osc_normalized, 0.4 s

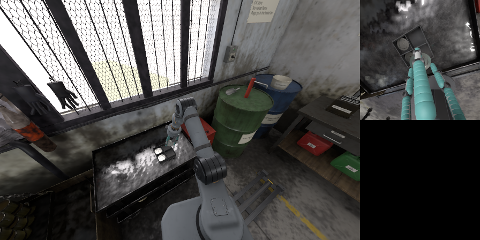R 653 79 764, 12 22 -97, 53 -84 -12, 64. Base. Head -14 42. Camera 21 149 1590, 72 -18 -67, -24 -97 0

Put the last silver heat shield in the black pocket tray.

[-0.052, 0.062, -0.437, 0.060, -0.038, 0.002, 0.12, 0.000, 0.000, 0.000, 0.000, 0.000]
